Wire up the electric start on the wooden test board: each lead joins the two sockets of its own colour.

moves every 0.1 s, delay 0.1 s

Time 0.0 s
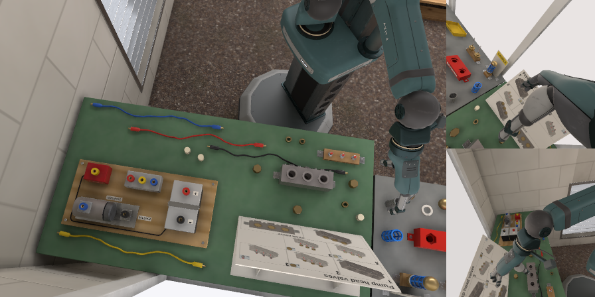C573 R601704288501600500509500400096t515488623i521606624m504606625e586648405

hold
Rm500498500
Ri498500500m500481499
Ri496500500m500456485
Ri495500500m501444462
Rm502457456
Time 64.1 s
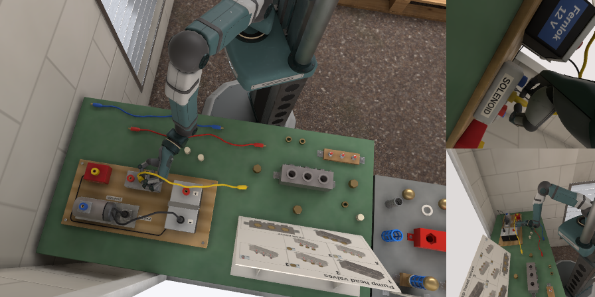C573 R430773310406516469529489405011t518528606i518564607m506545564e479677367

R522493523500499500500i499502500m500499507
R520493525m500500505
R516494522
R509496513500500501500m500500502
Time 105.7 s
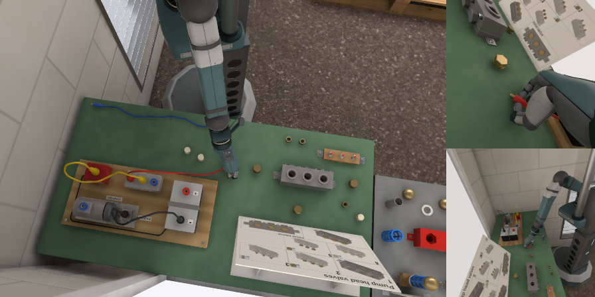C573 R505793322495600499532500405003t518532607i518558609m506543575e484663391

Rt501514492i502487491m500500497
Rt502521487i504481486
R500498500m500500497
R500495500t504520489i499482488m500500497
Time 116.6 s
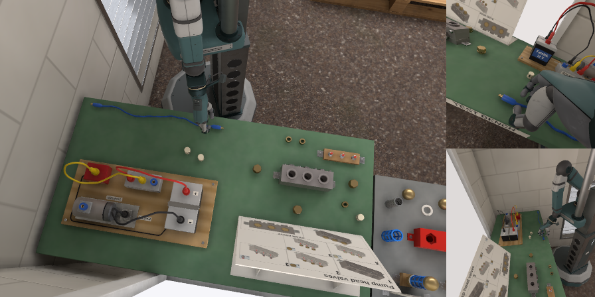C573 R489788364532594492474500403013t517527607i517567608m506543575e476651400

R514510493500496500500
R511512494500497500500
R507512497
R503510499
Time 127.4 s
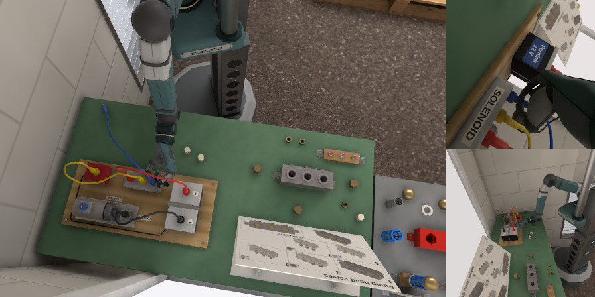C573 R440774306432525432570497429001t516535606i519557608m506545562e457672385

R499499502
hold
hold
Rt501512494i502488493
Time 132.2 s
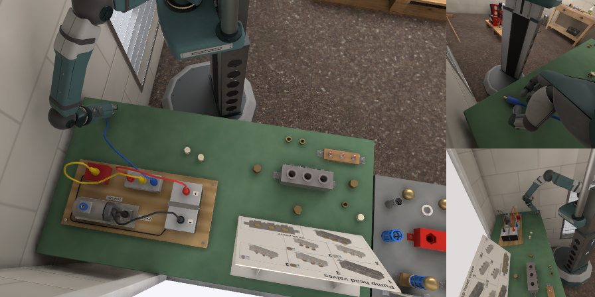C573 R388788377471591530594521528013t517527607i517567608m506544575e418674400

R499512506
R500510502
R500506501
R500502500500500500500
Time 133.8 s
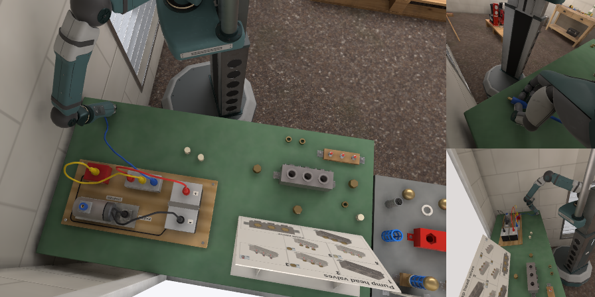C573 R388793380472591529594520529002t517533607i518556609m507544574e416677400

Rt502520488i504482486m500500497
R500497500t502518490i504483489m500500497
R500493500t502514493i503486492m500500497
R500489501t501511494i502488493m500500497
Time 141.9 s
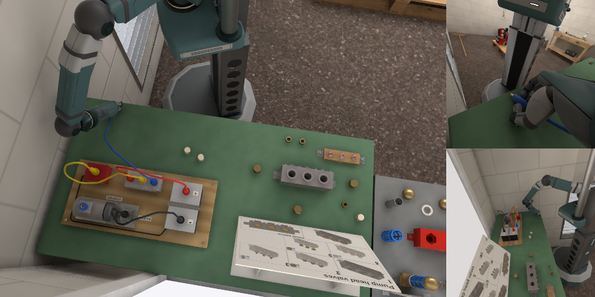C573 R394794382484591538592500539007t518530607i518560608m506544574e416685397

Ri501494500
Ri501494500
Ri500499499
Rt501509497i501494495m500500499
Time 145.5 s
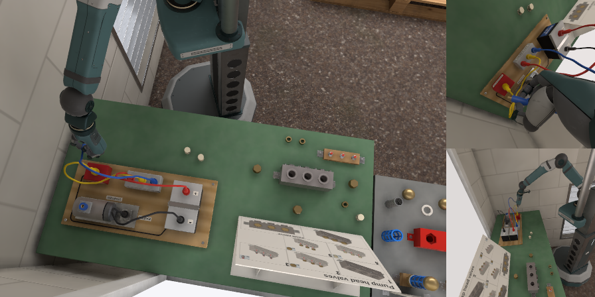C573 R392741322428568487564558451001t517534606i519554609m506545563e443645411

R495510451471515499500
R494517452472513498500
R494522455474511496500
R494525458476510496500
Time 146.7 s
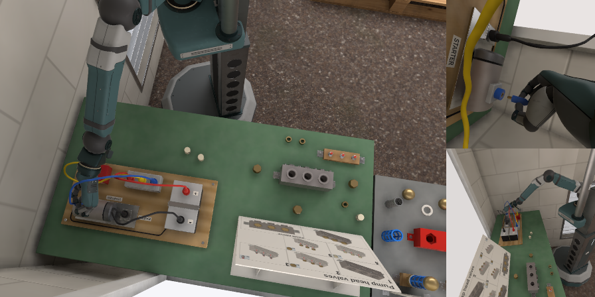C573 R385758285425557466541500409001t517534606i519555609m506545562e437670392

hold
R499503500500501497500i503487492m500500501
R498505500501503494500
R498506500501503494500
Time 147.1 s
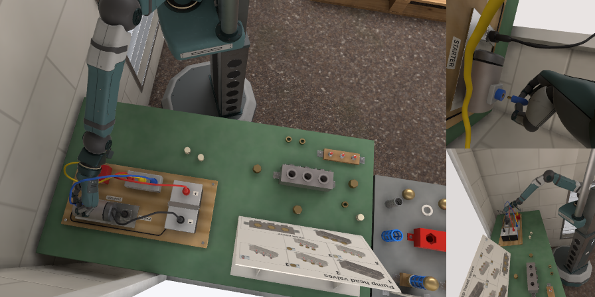C573 R385759285426559467540499408002t517534607i518555609m506545562e437670391

R499506500
R500506501
R500506500
R500506500
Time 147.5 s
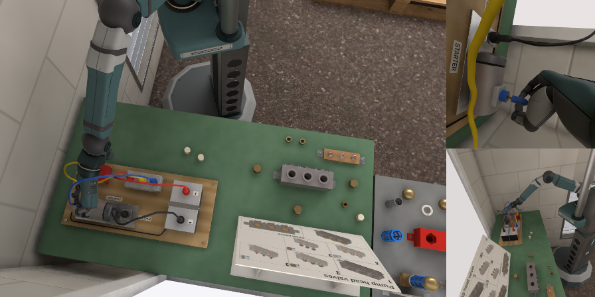C573 R385762285428562469538498408002t517534607i518555609m506546562e437672391

R500506500
R500506501t502511494i503485491
Rt502513492i504483489
Rt503516491i504482487
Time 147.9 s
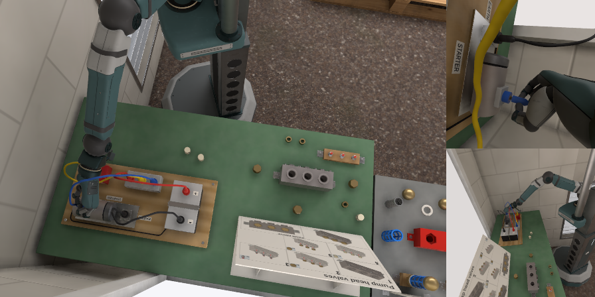C573 R385763285428562469538498408001t516534606i519555609m506546562e436673390

Rt503518489i504480485
Rt504520487i505478483
R500505501t504521487i505477483
R499508501
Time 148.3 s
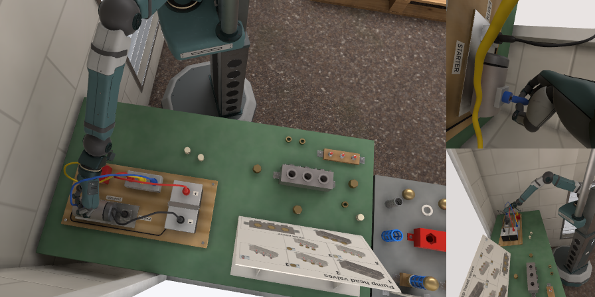C573 R385763285428562469538498408001t516535606i519555608m506546562e436673390

R499511502
R499513502
R500512502
R500509502
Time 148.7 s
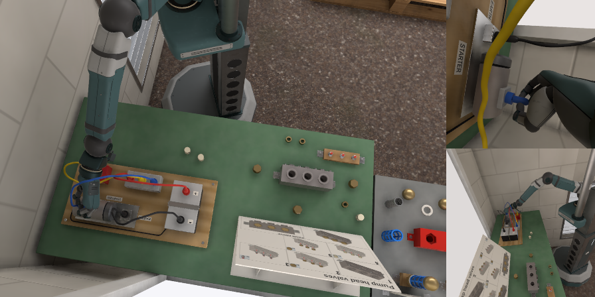C573 R385765285428562469538497408000t515535605i519555608m506546562e436674390

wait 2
R499506502
R499502502
R499500502
R499499502
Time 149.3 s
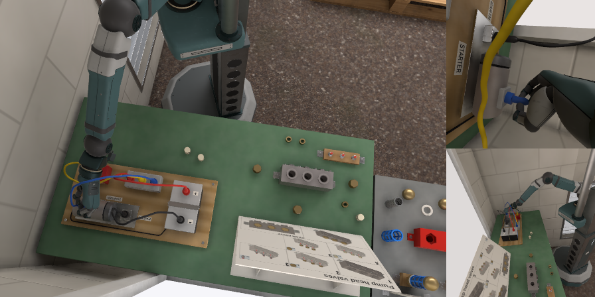C573 R385765285428562469538498408000t515535606i519555609m506546562e436674390

R499499502
hold
hold
Rt504519488i504479485m500499501
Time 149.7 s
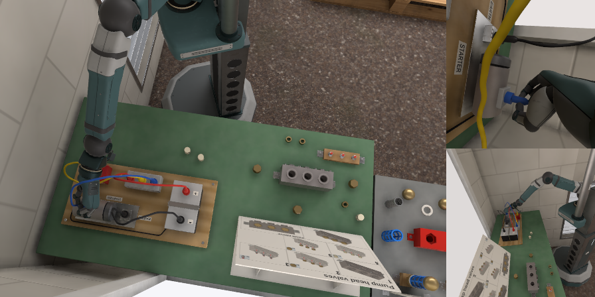C573 R385764285428562469538498408001t516535606i519555609m506546562e436673390

R500501501t503508495i502492493m500499505
Rt502496499i499507498m500498510
R501501502t501492501i498513499m500500508
R505500504t501490502i498513499m500500508
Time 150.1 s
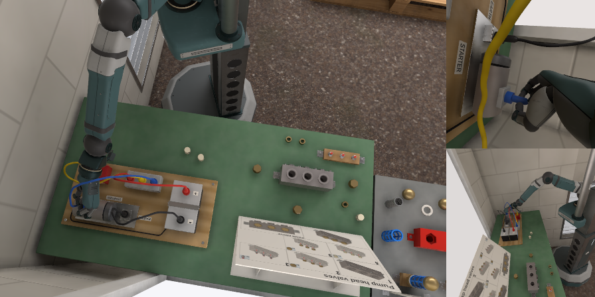C573 R385764285428562469538498408003t517533605i519559608m507543567e436674390

R510498507501499500500t500493502i498509500m499501506
R512492513502499500500t500497500i499502500m499500505
R513487519t500500499m500500502
R513485524501500499500
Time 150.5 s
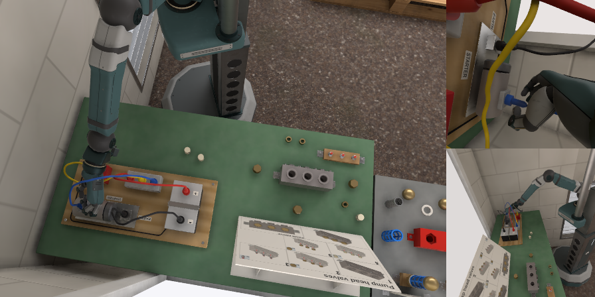C573 R388763288429563469539499408017t517525607i517570607m506544574e438669391

R512485526502500499500i500499500m500500499
R509486524
R506488521
R503493513
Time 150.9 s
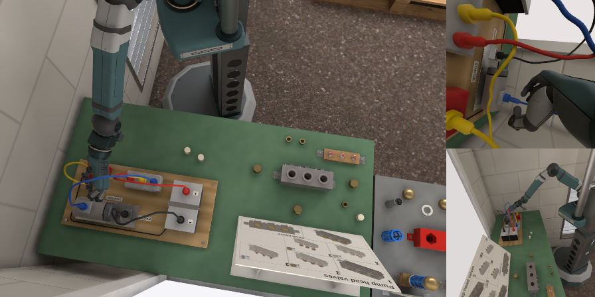C573 R394757299429564469540500408016t517525606i517568608m506544574e441659398

hold
hold
hold
hold
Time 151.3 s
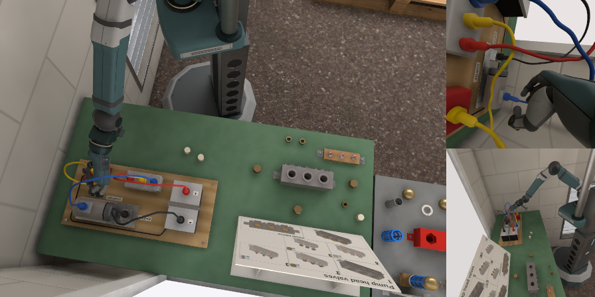C573 R395755301429564470540500408015t517525606i517568608m506544574e442656400

hold
R502494512501500500500
R505488525502501499500
R508483538
R508482545502502499500
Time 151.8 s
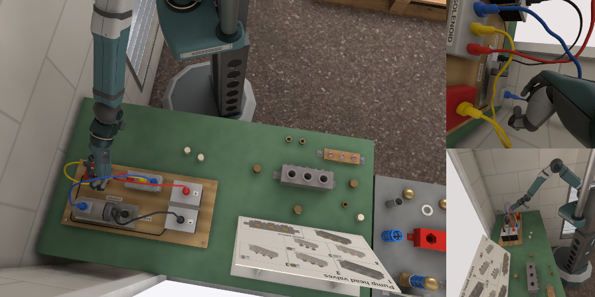C573 R397752308430565471539501408015t517525606i517568608m506544574e443652403

R507484550502502499500
R507485552502502499500
R507487551502502499500
R506490549503503499500
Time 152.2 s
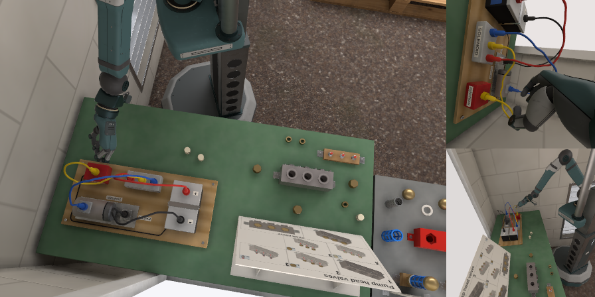C573 R401746328429566474537503407015t517525606i517568608m506544574e447640416

R504493542503503499500
R502495533
R501497519
hold
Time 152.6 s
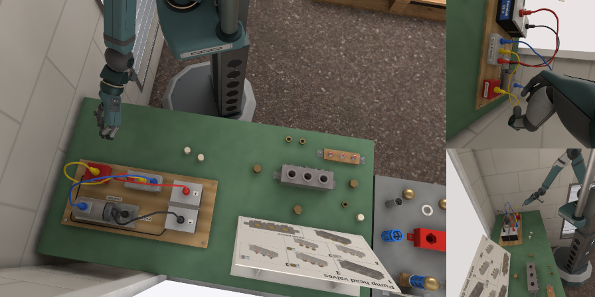C573 R404743344429567478534505406015t517525606i517568608m506544574e451633428

hold
R499500500501500499500
hold
R499500501500500500500
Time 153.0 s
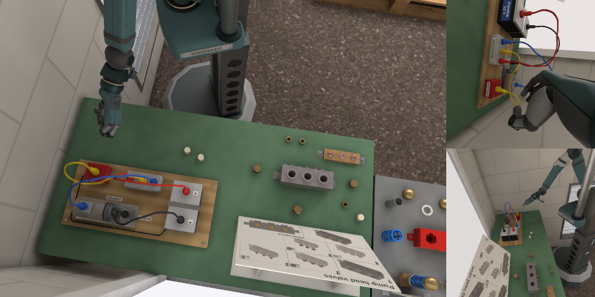C573 R404743345430568479534506406015t517525606i517568608m506544574e452632430

R499500500
hold
hold
hold
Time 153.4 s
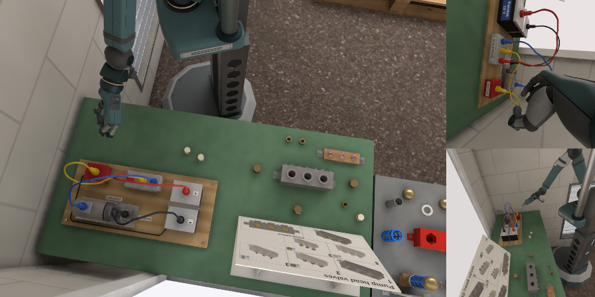C573 R403743345430568479534506406015t517525606i517568608m506544574e451632430

hold
hold
hold
hold
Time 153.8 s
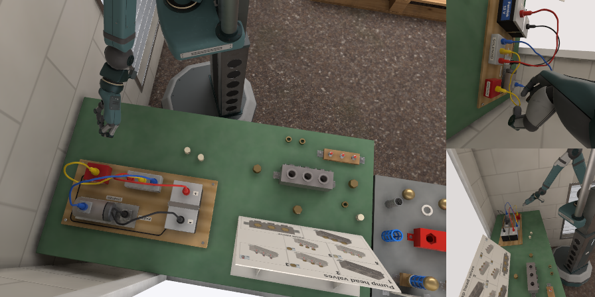C573 R403743345430568479534506406015t517525606i517568608m506544574e451632430

hold
hold
hold
hold
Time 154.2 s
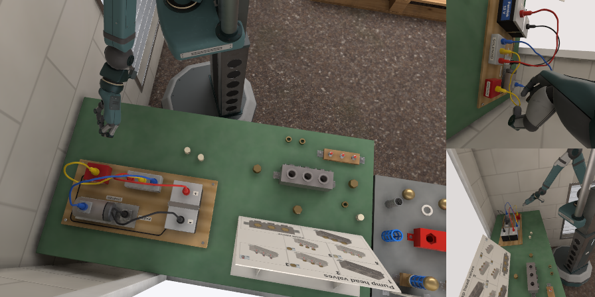C573 R403743345430568479534506406015t517525606i517568608m506544574e451632430

done
